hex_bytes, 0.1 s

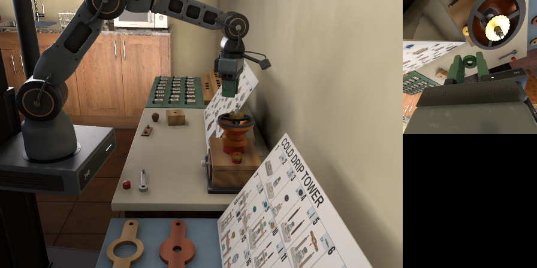R 94 297 980, 1 100 0, -31 1 -95, 27. Base. Camera 547, 1 41 91, 100 -3 0

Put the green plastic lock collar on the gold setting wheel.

8928CB79B800800800FFF800800800
